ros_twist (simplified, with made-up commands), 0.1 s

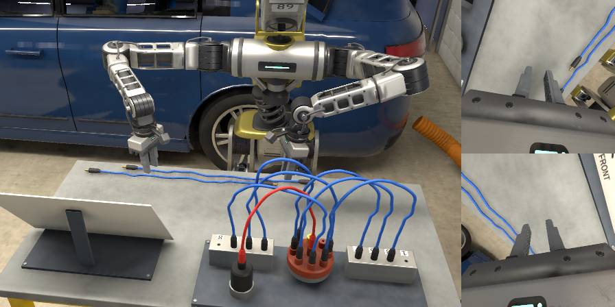R 368 -360 143, -1 2 -100, 93 -36 -1, 28. L 362 49 148, 5 -14 -99, -95 -31 0, 23. Base. Camera 1454 17 970, -81 -10 -57, -12 99 0

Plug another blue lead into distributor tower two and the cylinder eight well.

right_twist: {linear: {x: -0.106, y: -0.214, z: -0.032}, angular: {x: -0.49, y: 0.19, z: 0.46}}
right_gripper: {position: 0.028}
left_twist: {linear: {x: -0.094, y: -0.046, z: -0.029}, angular: {x: 0.53, y: 0.15, z: -0.44}}
left_gripper: {position: 0.023}
cmd_vel: {linear: {x: 0.000, y: 0.000}, angular: {z: 0.00}}
